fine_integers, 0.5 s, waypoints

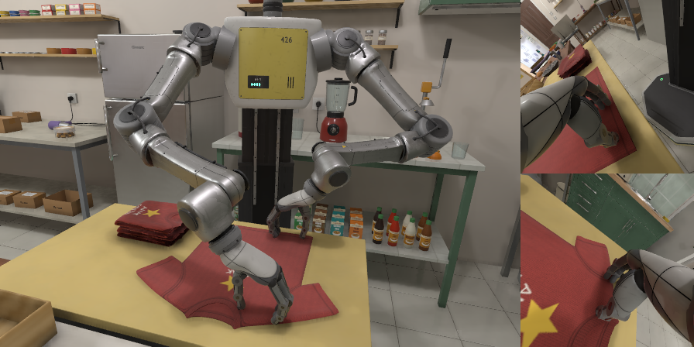R 676 -53 21, -1 0 -100, 31 95 0, 58, tips 13 14 134, 25 88 135, 6 88 135, -11 88 131. L 368 47 20, 0 0 -100, 31 95 0, 57, tips 13 -14 134, 25 -88 136, 7 -88 135, -11 -88 131. Base. Camera 1211 -83 472, -95 4 -31, 4 100 2
67592,-5346,2063,-4933,-30964,0,5777,1256,1387,13400,2468,8775,13525,632,8793,13536,-1120,8836,13130,36785,4713,2005,4957,31020,78,5745,1260,-1403,13389,2474,-8758,13552,655,-8778,13536,-1128,-8844,13126,0,0,0

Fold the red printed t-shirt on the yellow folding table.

67564,-5451,1624,-4922,-31083,67,5822,1226,1295,13381,2465,8795,13526,634,8804,13535,-1124,8817,13128,36714,4727,1646,4855,31013,75,5781,1217,-1355,13386,2472,-8777,13553,734,-8771,13536,-1131,-8827,13125,53,52,-1
